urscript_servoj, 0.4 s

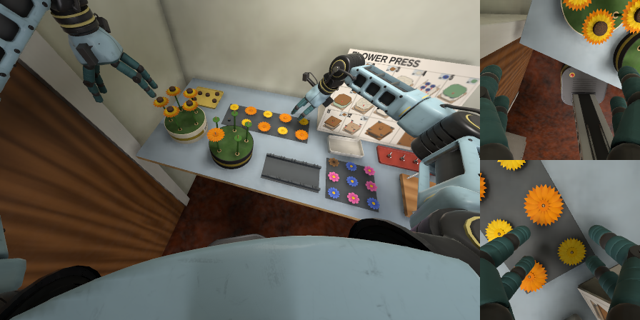R joints 70 56 -72 75 -95 71 -108, 596 -344 76, 25 18 -95, 56 -83 -1, 57, tips 19 -37 131, 19 36 131, -19 37 131, -19 -37 131. L joints 92 39 -66 80 -93 115 -50, 531 232 280, 0 0 -100, 0 -100 0, 112, tips 19 66 131, 19 -66 131, -19 -66 131, -19 66 131. Torso joints 667. Base. Camera 121 -11 551, 50 -7 -86, -14 -99 0
servoj([1.2174, 0.9729, -1.2548, 1.3015, -1.6609, 1.2350, -1.8871]) # right
rq_move(124) # right
set_thumb([0.019, -0.037, 0.131]) # right
set_index([0.019, 0.036, 0.131]) # right
set_middle([-0.019, 0.037, 0.131]) # right
set_ring([-0.019, -0.037, 0.131]) # right
servoj([1.6025, 0.6845, -1.1486, 1.3949, -1.6287, 2.0087, -0.8684]) # left
rq_move(0) # left
set_thumb([0.019, 0.066, 0.131]) # left
set_index([0.019, -0.066, 0.131]) # left
set_middle([-0.019, -0.066, 0.131]) # left
set_ring([-0.019, 0.066, 0.131]) # left
set_torso([0.667])
set_base([0.000, 0.000, 0.0000])

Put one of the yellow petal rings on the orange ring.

servoj([1.2103, 0.9380, -1.2545, 1.1857, -1.6480, 1.2265, -1.9900]) # right
set_index([0.019, 0.037, 0.131]) # right
servoj([1.6027, 0.6842, -1.1486, 1.3943, -1.6281, 2.0096, -0.8683]) # left
